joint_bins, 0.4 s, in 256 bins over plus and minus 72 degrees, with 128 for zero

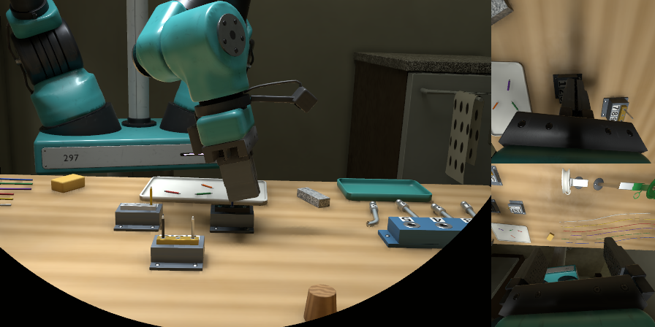R joints -8 27 82 -21 75 14, 643 -309 1145, 0 0 -100, 0 -100 0, 94. L joints -19 57 86 -45 52 117, 726 70 873, 11 24 -97, 91 -42 0, 2. Camera 1346 -107 1067, -93 27 -24, 27 96 3

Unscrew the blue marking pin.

128 128 128 128 128 128 255 128 132 116 144 146 177 1
